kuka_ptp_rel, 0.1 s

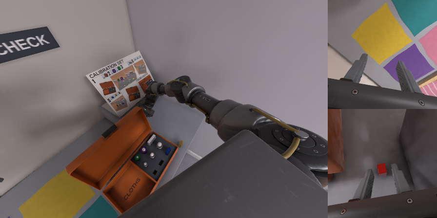R joints 75 14 -114 40 -46 49 13, 608 -127 51, -20 62 -76, 90 42 11, 36. L joints 132 59 -123 130 -80 18 38, 394 386 321, 0 0 -100, -88 48 0, 58. Torso joints 865. Base. Head -30 48. Camera 119 -39 709, 58 -33 -74, -50 -87 0

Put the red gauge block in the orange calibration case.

R: PTP_REL {A1 -0.26, A2 -0.33, A3 -0.11, A4 -0.45, A5 0.20, A6 0.08, A7 0.02}
L: PTP_REL {A1 -0.01, A2 0.01, A3 -0.01, A4 -0.04, A5 0.00, A6 -0.01, A7 -0.05}
